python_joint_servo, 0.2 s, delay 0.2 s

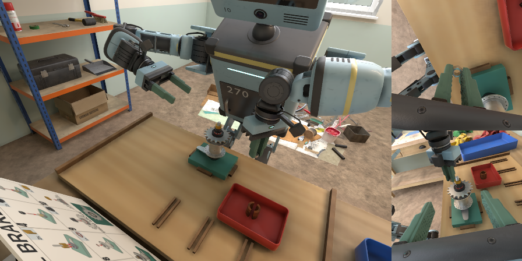R joints 130 69 -94 123 -27 43 -63, 415 -125 219, -2 94 -34, 100 2 1, 74. L joints 147 36 -108 128 -73 76 143, 377 127 96, -1 0 -100, 83 -56 0, 14. Torso joints 361. Base. Camera 874 200 495, -70 -40 -59, -53 84 6
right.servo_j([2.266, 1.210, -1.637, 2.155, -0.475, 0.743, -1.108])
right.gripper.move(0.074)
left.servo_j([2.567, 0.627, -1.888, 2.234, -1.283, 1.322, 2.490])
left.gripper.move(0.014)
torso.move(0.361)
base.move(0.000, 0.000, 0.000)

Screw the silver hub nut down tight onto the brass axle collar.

right.servo_j([2.267, 1.211, -1.636, 2.155, -0.475, 0.744, -1.106])
left.servo_j([2.681, 0.477, -1.778, 2.023, -1.063, 1.428, 2.531])
left.gripper.move(0.000)
